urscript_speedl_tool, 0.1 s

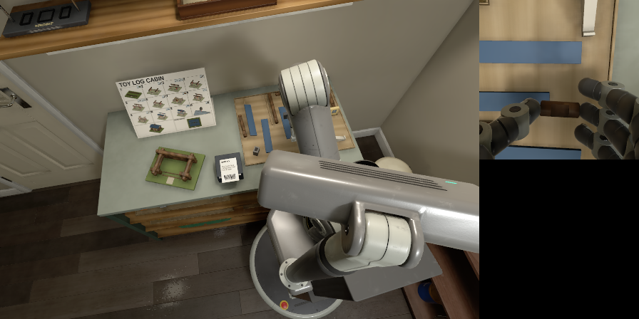R 197 1031 659, 10 100 1, 10 0 -99, 43, tips 0 -33 176, 30 29 178, 0 33 178, -30 30 177. Base. Camera 1137, -7 89 45, 100 7 0

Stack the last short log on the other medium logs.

speedl(in_tool([-0.263, 0.017, -0.119, 0.06, -0.01, -0.37]), a=5)
rq_move(209)
set_thumb([0.000, 0.000, 0.000])
set_index([0.000, 0.000, 0.000])
set_middle([0.000, 0.000, 0.000])
set_ring([0.000, 0.000, 0.000])
set_base([0.000, 0.000, 0.00])
